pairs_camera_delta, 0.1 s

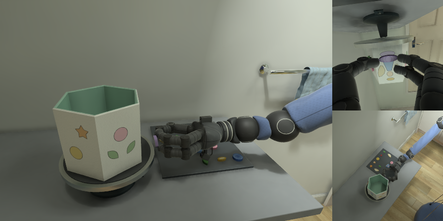R -24 75 515, -98 7 -20, 21 24 -95, 37, tips 0 -31 159, 15 32 161, -15 26 158. Camera 408, 2 -91 -42

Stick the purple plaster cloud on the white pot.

position x=-4 y=+0 z=-1 rotation rx=-0.1 ry=+0.0 rz=+0.1 grip=-15 thumb thumb_x=+0 thumb_y=+3 thumb_z=-2 index index_x=+0 index_y=-7 index_z=-2 middle middle_x=+0 middle_y=+0 middle_z=+0
